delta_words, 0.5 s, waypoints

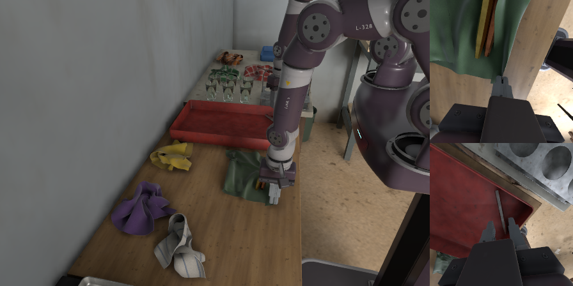R 249 545 1125, -1 100 0, 88 1 47, 32. L 163 616 647, 0 100 0, 98 0 -22, 2. Base. Camera 1419, -1 55 84, 100 2 0

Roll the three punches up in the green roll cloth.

R down 53 tipaway 0 L right 0 tipaway 0 close 2 B500500500
